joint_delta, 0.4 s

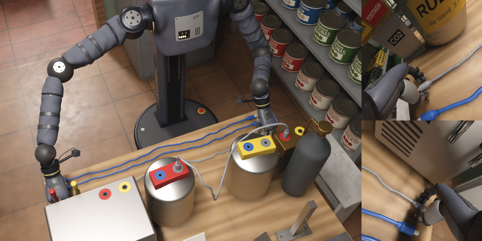R joints 59 74 -89 52 131 -30 -47, 510 -664 795, 1 -2 -100, 100 0 1, 28, tips 15 25 124, 23 68 125, 6 68 125, -10 40 67, -22 39 60. L joints 15 27 -29 112 9 -80 36, 512 188 795, 0 2 -100, -100 -3 0, 28, tips 15 -25 124, 24 -69 126, 6 -68 126, -10 -40 66, -22 -39 59. Torso joints 686. Base. Camera 1265 -515 2165, -56 23 -80, 38 93 1

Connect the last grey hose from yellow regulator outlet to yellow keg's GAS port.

R497496501494503499496485t500506501i500491500m500491500r500500500l500500500 L501499499499500499500484t500493500i500510500m500511500r500500501l500499500 B500500500
